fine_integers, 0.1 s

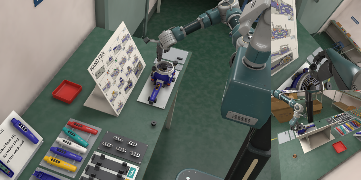R 468 -408 861, 0 0 -100, 32 -95 0, 28, tips 15 25 124, 24 68 126, 6 68 126, -10 41 65, -21 39 59. Base. Camera 181 906 1963, 21 -66 -72, -94 -35 5
46819,-40774,86139,30956,5164,54,2847,1487,2499,12449,2351,6845,12571,622,6848,12558,-980,4127,6471,-2126,3889,5935,0,0,0

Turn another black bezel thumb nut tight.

46817,-40817,86067,28942,12204,43,2837,1509,2526,12448,2349,6851,12569,619,6768,12553,-982,4046,6542,-2099,3898,5903,15,18,-1
